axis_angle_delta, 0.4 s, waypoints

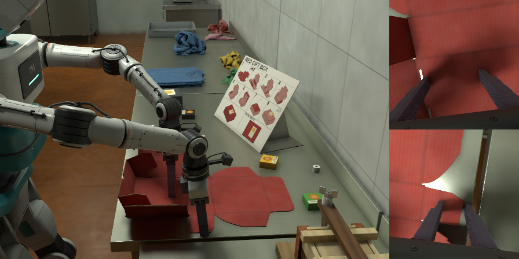R 618 -239 15, 11 6 -99, -1 -100 -6, 45. L 534 -9 15, 1 0 -100, -1 -100 0, 102. Base. Camera 541 -1266 750, 5 92 -40, 100 -6 -1

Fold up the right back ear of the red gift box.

right position: 0.2 1.4 -0.1; rotation: 0.87 0.46 0.16 0.7; gripper: 4.4
left position: -0.4 -0.4 -2.3; rotation: -0.95 0.25 -0.17 0.7
base: 0.0 0.0 0.1
